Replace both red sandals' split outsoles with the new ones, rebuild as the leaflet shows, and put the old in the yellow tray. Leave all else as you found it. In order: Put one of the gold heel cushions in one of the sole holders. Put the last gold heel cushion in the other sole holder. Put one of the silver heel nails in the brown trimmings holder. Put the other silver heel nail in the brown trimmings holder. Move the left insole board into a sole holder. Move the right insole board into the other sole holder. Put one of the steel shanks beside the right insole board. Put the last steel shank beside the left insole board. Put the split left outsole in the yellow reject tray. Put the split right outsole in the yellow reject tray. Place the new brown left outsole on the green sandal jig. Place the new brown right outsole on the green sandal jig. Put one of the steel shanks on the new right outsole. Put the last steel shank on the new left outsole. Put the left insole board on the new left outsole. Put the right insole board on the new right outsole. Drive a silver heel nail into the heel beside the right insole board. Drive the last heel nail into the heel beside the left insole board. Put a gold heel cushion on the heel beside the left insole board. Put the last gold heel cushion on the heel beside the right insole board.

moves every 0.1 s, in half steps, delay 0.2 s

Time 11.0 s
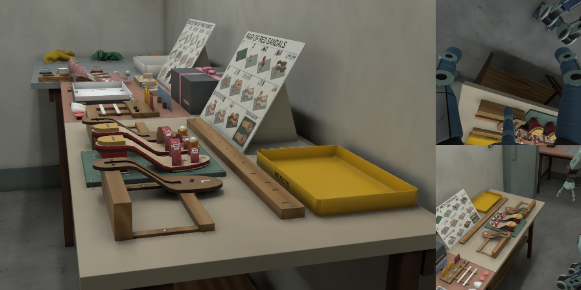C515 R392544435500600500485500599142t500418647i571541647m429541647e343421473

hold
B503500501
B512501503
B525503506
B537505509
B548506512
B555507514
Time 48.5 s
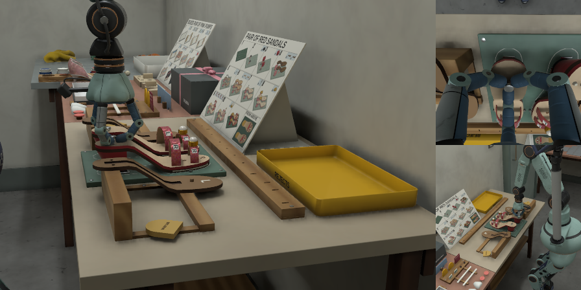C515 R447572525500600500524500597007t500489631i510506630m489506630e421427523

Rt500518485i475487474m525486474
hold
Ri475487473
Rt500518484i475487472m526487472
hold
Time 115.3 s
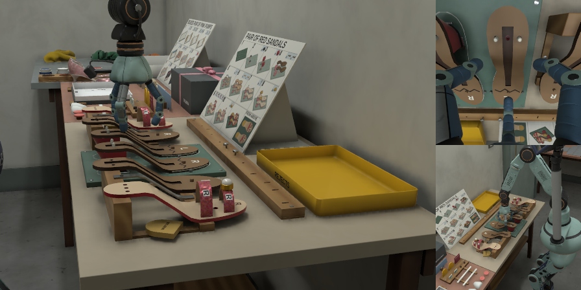C515 R453569557500600499523501597085t500449646i543525646m456525647e419429538

R500540500
R500528500
R500514500
hold
hold
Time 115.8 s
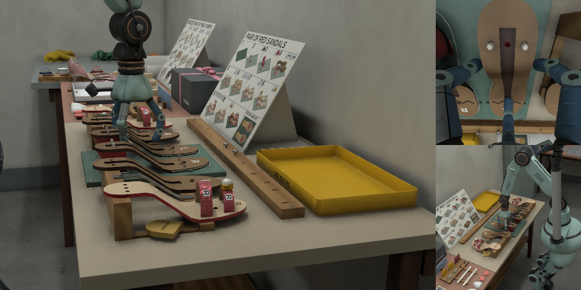C515 R453578558500600499522501597085t500449646i543525646m456525647e425434541

Rt500511500i491495500m501499500
Rt500516500i490494500
Rt500515500i490494500
Ri492495500
Rm501500500
hold
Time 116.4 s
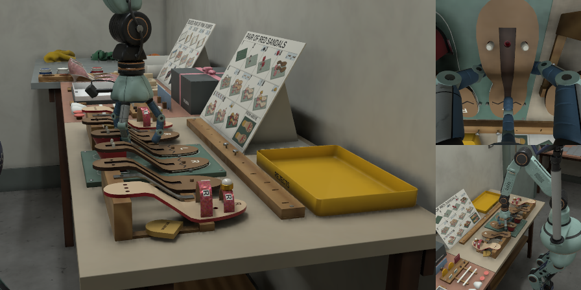C515 R453578558500600499522501597066t500465647i533519646m457525647e425435541

hold
Ri499500500
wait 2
R500494500
R500488500
R500484500
R500482500t500501500
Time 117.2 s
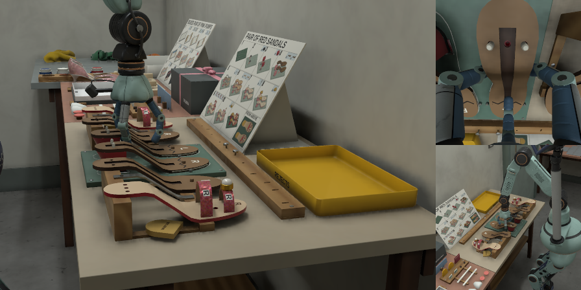C515 R453577558500600499522501597062t500466647i529517646m458525647e424434541

R500482500t500502500
R500484500i499499501
hold
hold
Ri499498500
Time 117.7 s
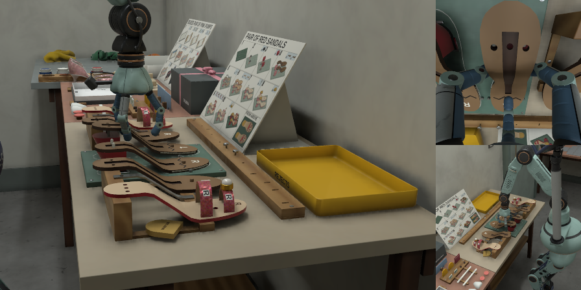C515 R453573558500600499522501597062t500467647i530517647m458525647e422431539

Rt500499500i498498499
Ri498498498
R506500500t500498499i499499498
R510500501i500500498
R507504501i501502499
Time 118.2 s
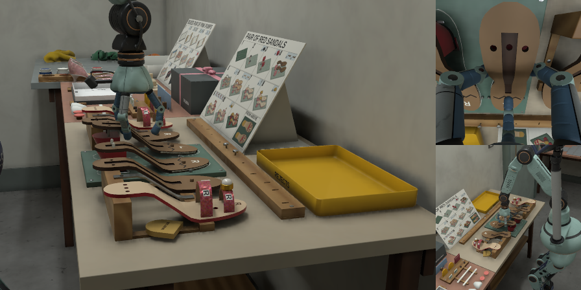C515 R453573558500600499522501597061t500466647i529516646m458525647e422431539

R501508501i501503500
Rt500501501i502503501
Ri501501502
Ri500499501
hold
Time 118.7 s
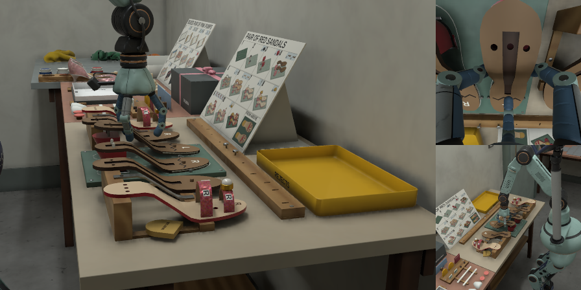C515 R454574558500600499522501597064t500465647i530519646m458525647e423432540

Rt500489500i510505500m499501500
Rt500485500
Rt500486500i510506500
Ri507504500m499500500
hold
hold
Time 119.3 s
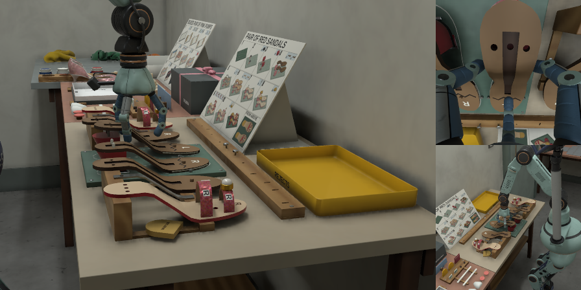C515 R454574558500600499522501597080t500452647i540523647m457525647e423432540

hold
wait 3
R500486500t500495500i504502500m496502500
R501470501499498501500
R501454501497488511500
R503452506494476524500
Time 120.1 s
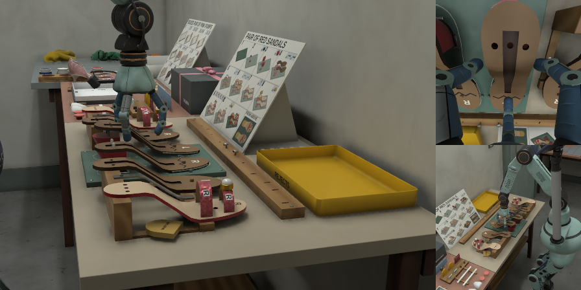C515 R454570558500600499522501598090t500447647i545526647m454526647e421430539

R505468510493466537500
R502492513493458545500
R505502513497456550500
R503506511500458550500
R502518510504460548500
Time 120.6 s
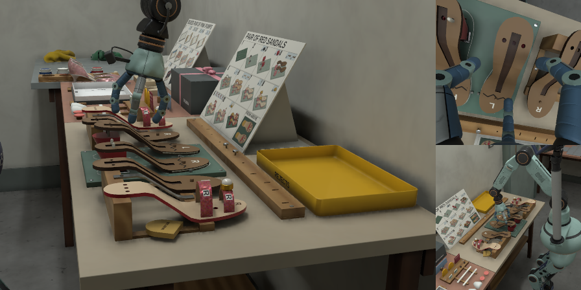C515 R454563560468594489488508599092t500445647i547527647m453527647e427436541

R502530510506468544500
R500536506504480528500
R500536503502490513500
R499520501
hold
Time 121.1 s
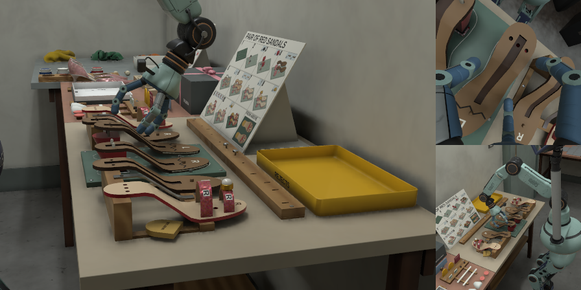C515 R454569562444580480463497593092t500445647i547527647m453527647e439452547

hold
R500508500
R500516500501500499500
R500518500
R500518500
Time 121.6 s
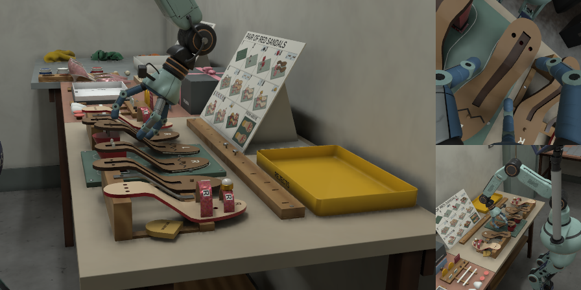C515 R454573562444580480462497593092t500445647i547527647m453527647e440455548

hold
R500502500
hold
hold
Rt500511500i493496500m507496500
hold
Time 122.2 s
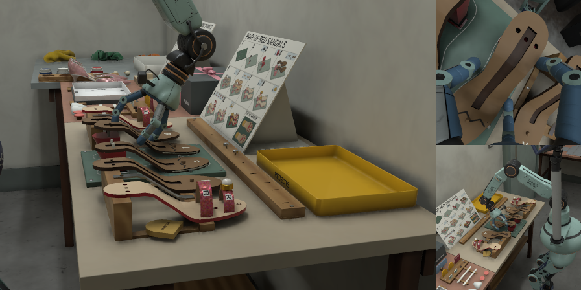C515 R454575562444581480462497593092t500445647i547527647m453527647e441457549

Rt500511500i493496500m507496500
Rt500509500i493496500m506497500
Rt500510498i494495499m507496499
Rt500511498m505496499
Rt500511498i498496499m503496499
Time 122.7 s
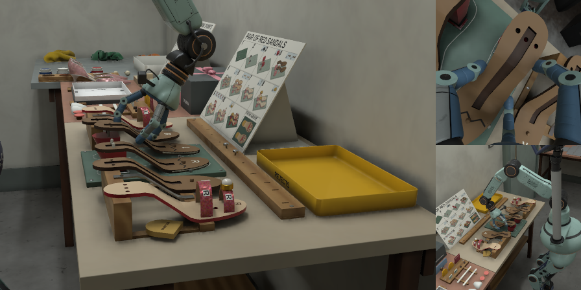C515 R454575562444581480462497593075t500456647i539524647m460524647e441457549

Rt500511498i500497500m501497500
R500500500t500511498i501497500m500497500
Rt500511498m499497500
hold
hold
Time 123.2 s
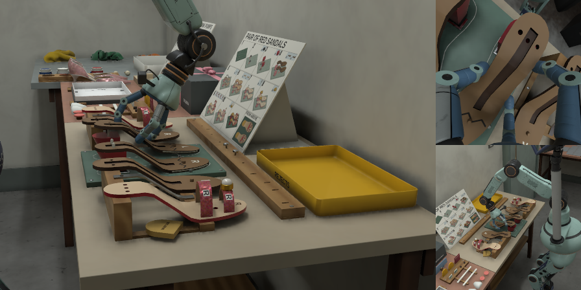C515 R454575562444581480463497593073t500460647i539525647m461525647e441457548

R500486500
R506472497
R529468484
R554472469
R570474461
R568478463
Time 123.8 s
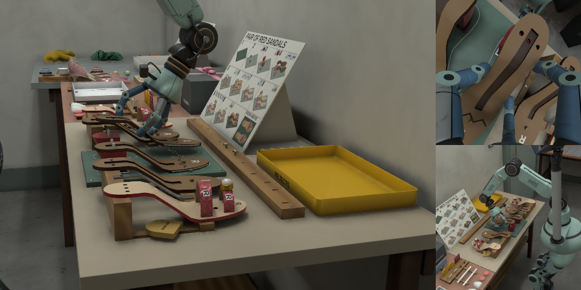C515 R458570560444581481462496593072t500462646i539525647m460525647e442455545

R553484470
R536490479
R517496491
hold
hold
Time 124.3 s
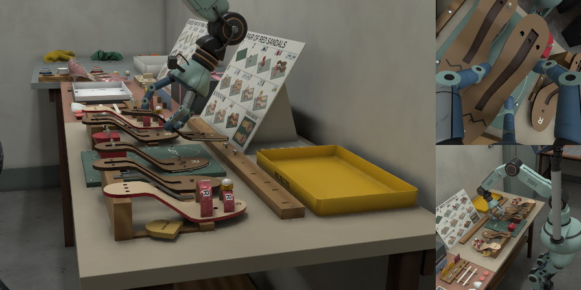C515 R472565552444581481463496593071t500463646i539525647m460525647e445459541

hold
B500498500
B503493500
B506487500
B510480500
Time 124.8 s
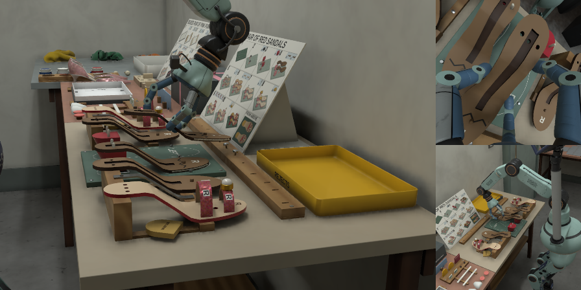C515 R473565551444581480462497593071t500463646i540525647m460524647e446459540

B512474500
B514470500
B515467500
B516466500
B515468500
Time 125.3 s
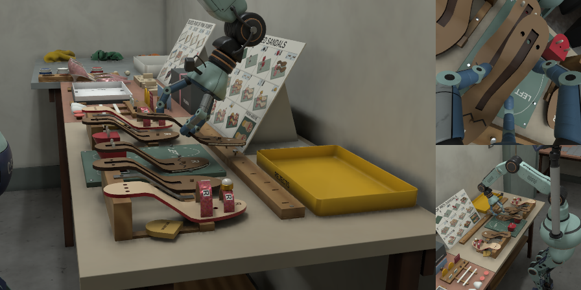C515 R482565541444581480462497593071t500463646i540525647m460524647e454458531

B514470500
B512474500
B510479500
B507485500
B504492500
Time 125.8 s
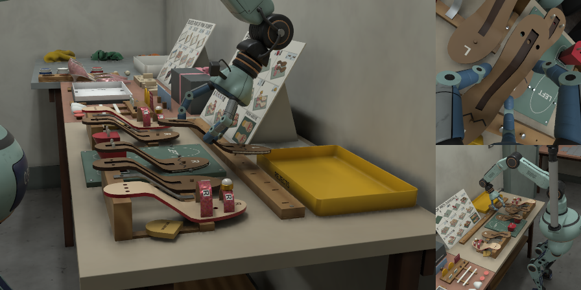C515 R494565527444581481463496593071t500463646i540525647m460524647e466459517

hold
hold
hold
hold
hold
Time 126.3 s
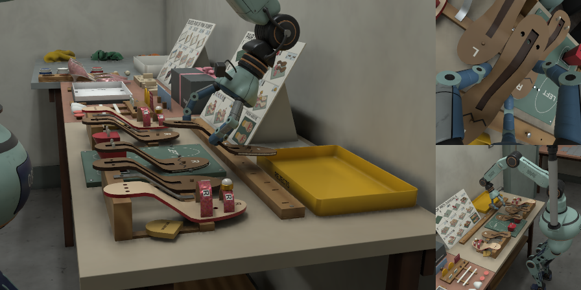C515 R496565525444581480462497593071t500463646i540525647m460524647e469459514

R517502500496510493500
R537502499492522485500
R562504495489536476500
R585508492488550469500
R595510490489558465500
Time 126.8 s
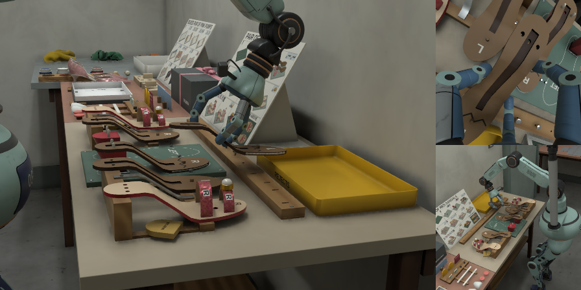C515 R502566524448584483473503596071t500463646i540525647m460524647e470459513

R599508491491562466500
R596508492493562469500
R599510491496566469500
R597510490499566472500
R596508492503566473500
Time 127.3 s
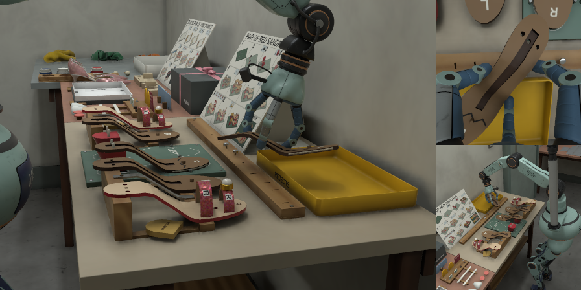C515 R528569523470595498531512594071t500463646i540525647m460524647e474464507

R597510493506566476500
R599510491511566477500
R599512491514566480500
R590510492514562483500
R571508495512550487500
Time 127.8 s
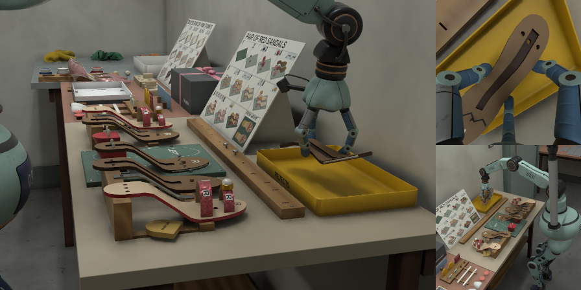C515 R555571521495599514581496558071t500463646i540525647m460524647e479473501

R549504497511534491500
R524502498508516494500
R506502500503504497500
hold
hold
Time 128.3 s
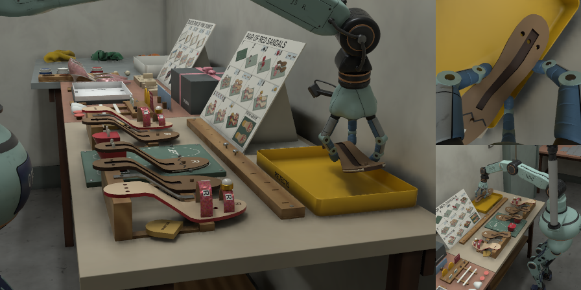C515 R569573520509597523595484527071t500463646i540525647m460524647e482483497

hold
R500510500
R500524500
R500534500
R501536501499502501500
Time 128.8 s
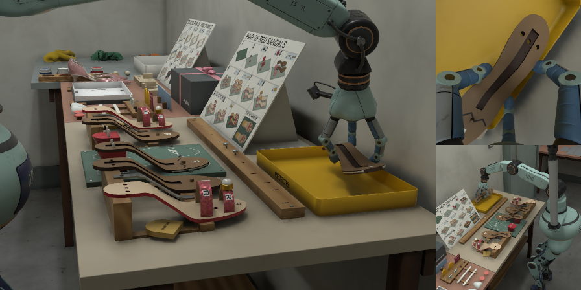C515 R569576520509597523595484528071t500463646i540525647m460524647e483485497

R500532500
R500524500499500499500
hold
hold
hold
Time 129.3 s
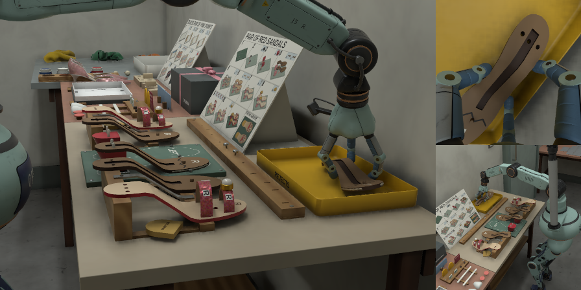C515 R570583520509597522595485527071t500463646i540525647m460524647e484490497

R500500500
Rt500492500i507504500m493504500
Rt500491501
Rt500491501
Rt500491501i507504500m493504500
Rt500490500i505502500m497501500
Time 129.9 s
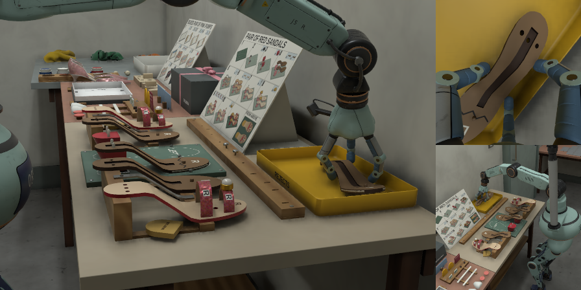C515 R570583520510597522595485527083t500457647i545527647m455527647e484490497

Rt500491500
Rt500492500
Ri500499500
hold
hold
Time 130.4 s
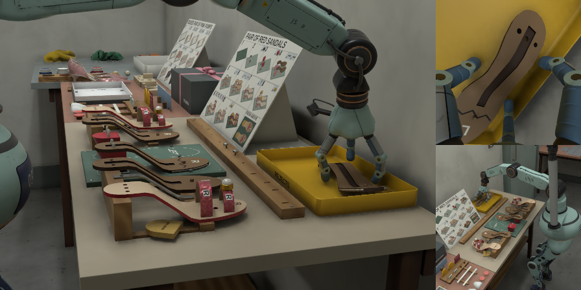C515 R570583520509597522595485527098t500444647i550530647m451529647e484490497

R500484500t500506500i497498500m504497500
R499464501
R492450500500498500500i497498500
R479448502499494501500i496498500m503498500
R448464506496486499500i496498500m502499500
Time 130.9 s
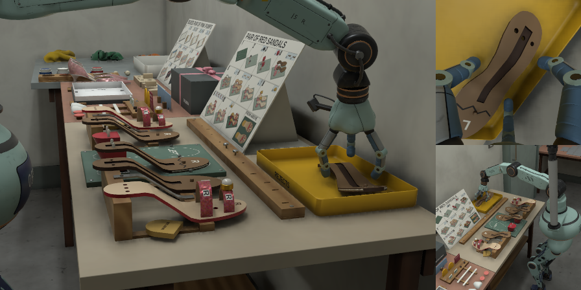C515 R569578521510597522595485527091t500447647i548528647m454526647e483484497

R414484510491476497500t500496500i499500500m501500500
R396492509491472497500t500505499i491495499m509495499
R396494509490472499500t500502500i499499500m501500500
R394494510492472500500t500509499i490494499m510494499
R394496510492472500500t500499500i503501500m496502500
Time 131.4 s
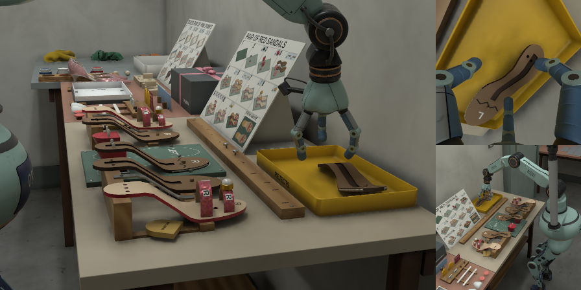C515 R550571522508598518588484545082t500449647i542525647m459524646e473459500

R394496510492470500500
R397494510492470500500
R397494510492472500500
R394496510490472502500
R397496510492472503500
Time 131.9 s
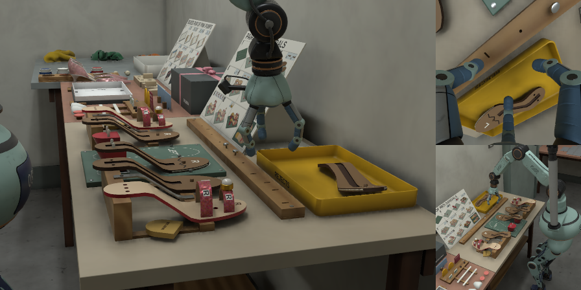C515 R522570524506599512572487568084t500450647i543525647m457525646e460442503

R397494510493470502500
R396494509493470502500
R394494510492472503500
R394494510492472503500
R397496510494472503500
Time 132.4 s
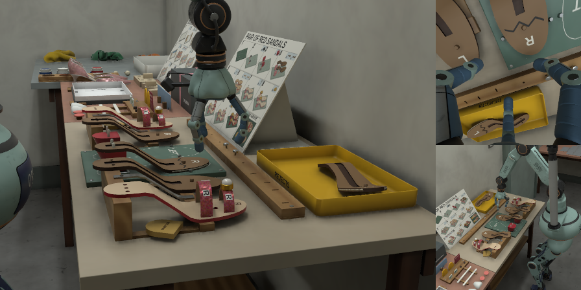C515 R493568526503600506551493586084t500450647i543525647m457525646e447431506

R400496510494472503500
R404494511493474504500
R424496508494480503500
R452498504497486503500
R476500502
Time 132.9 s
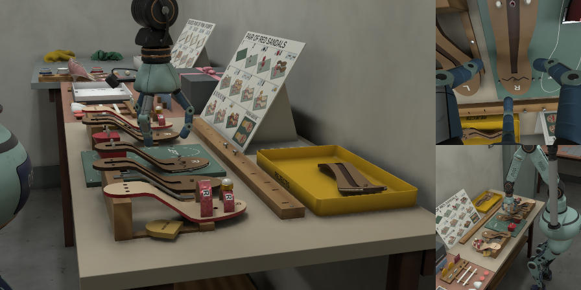C515 R468567529501600501530499595085t500450647i544525646m457525646e438425509

hold
R500500500
hold
R500502500
R500510500
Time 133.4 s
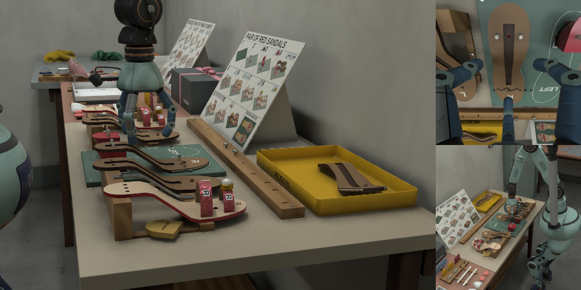C515 R462567529500600500524500597085t500450647i544525646m457525646e435424509

R499522499
R499536499
R499546499
R500540500
R500528500
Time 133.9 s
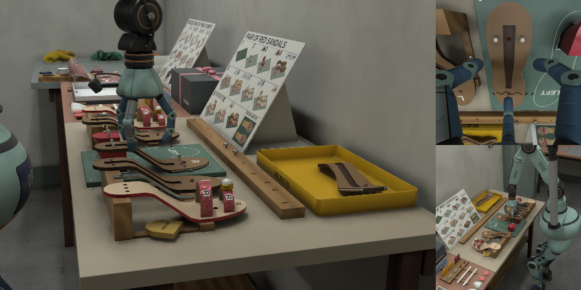C515 R461572529500600500524500597085t500450647i544525646m457525646e441428513

R499514499
hold
R500500500
hold
Rt500511500i491495500m501499500
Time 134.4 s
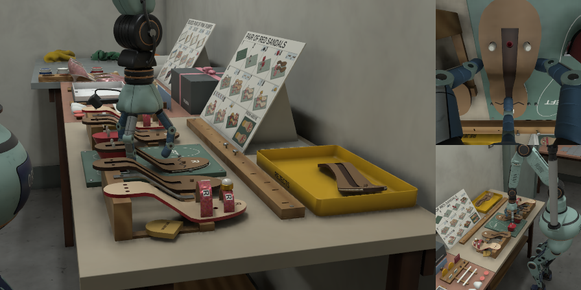C515 R461578529500600500524500597085t500450647i544525646m457525646e444431515

Rt500516500i490494500
Rt500515500i490494500
Ri491495500
Ri494497500
hold
hold
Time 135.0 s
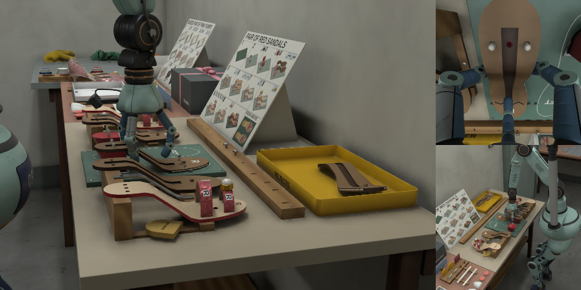C515 R461578529500600500524500597063t500466647i531518647m457524646e444431515

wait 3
R500494500
R500486500
R500482500
R500484500t500501499
R500484500
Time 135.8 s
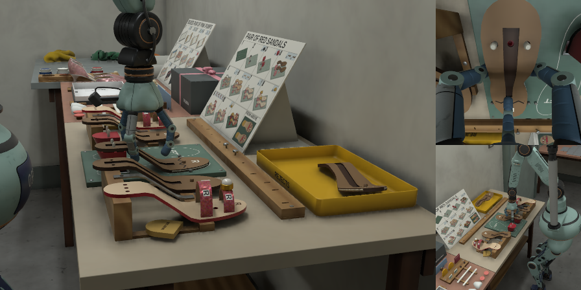C515 R461576529500600500524500597062t500466647i529517647m457524646e442429514

R500484500
Ri500499500
hold
R500500500
hold
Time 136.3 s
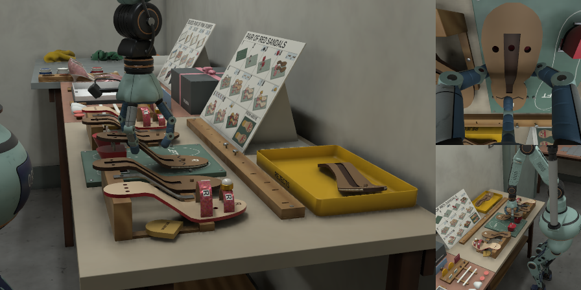C515 R461572529500600500524500597062t500466646i529517647m457524646e440427512

Rt500499501i499499500
R504500501
R509502503
R509506503
R503508500t500502500i499500499
Ri500501499
